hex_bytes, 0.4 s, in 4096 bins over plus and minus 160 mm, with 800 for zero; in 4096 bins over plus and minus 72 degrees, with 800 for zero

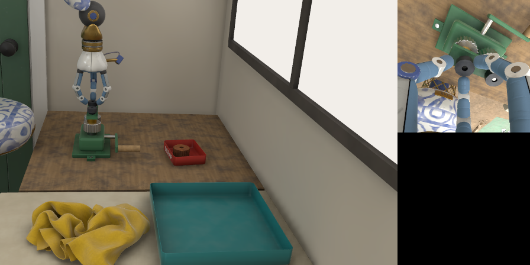R -286 440 1391, 1 100 0, 13 0 -99, 31, tips 0 -24 146, 21 12 146, -19 11 146. Base. Camera 586, 3 35 94, 100 -8 0

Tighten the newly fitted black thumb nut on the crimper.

8008008007FE80424AC1C80080080080E8058017EE80F7FB800800800
